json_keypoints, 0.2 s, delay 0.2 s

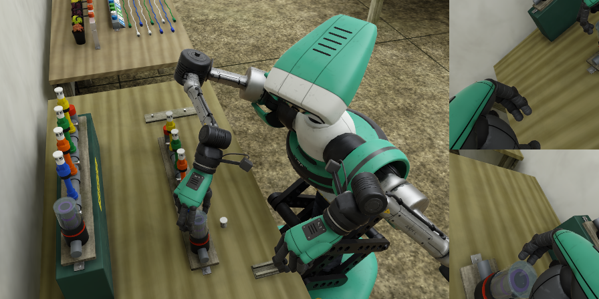R 520 54 132, 3 1 -100, 87 50 3, 54, tips 15 12 124, 23 81 125, 6 82 125, -10 40 66, -21 39 59. L 419 334 244, 0 0 -100, -97 25 0, 35, tips 15 -22 124, 24 -72 125, 6 -72 125, -10 -40 66, -22 -39 59. Base. Camera 783 713 1001, -34 -66 -67, -88 47 -1
{"right": {"points": [516.4, 53.0, 251.8, 487.8, 35.3, 130.7, 552.4, 72.3, 133.0], "thumb": [14.5, 11.8, 124.1], "index": [23.3, 81.1, 125.4], "middle": [5.8, 81.5, 124.9], "ring": [-9.9, 40.2, 65.5], "little": [-21.2, 38.7, 59.1]}, "left": {"points": [419.4, 334.2, 363.7, 392.2, 340.9, 243.8, 445.7, 326.9, 243.6], "thumb": [15.4, -21.9, 124.4], "index": [23.7, -72.1, 125.0], "middle": [5.9, -72.2, 125.3], "ring": [-9.8, -40.4, 65.9], "little": [-21.7, -39.2, 59.1]}, "base": [0.0, 0.0, 0.000]}

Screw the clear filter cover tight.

{"right": {"points": [519.2, 50.9, 250.6, 511.8, 18.6, 129.4, 529.1, 91.0, 132.0], "thumb": [14.7, 11.2, 124.1], "index": [23.3, 81.3, 125.4], "middle": [5.8, 82.1, 124.9], "ring": [-9.9, 40.2, 65.8], "little": [-20.9, 38.8, 59.3]}, "left": {"points": [419.8, 334.1, 363.6, 392.3, 341.0, 243.7, 446.2, 326.9, 243.5], "thumb": [15.2, -21.2, 124.3], "index": [23.9, -72.7, 125.1], "middle": [5.9, -71.6, 125.8], "ring": [-9.9, -40.4, 65.4], "little": [-21.5, -39.2, 59.1]}}
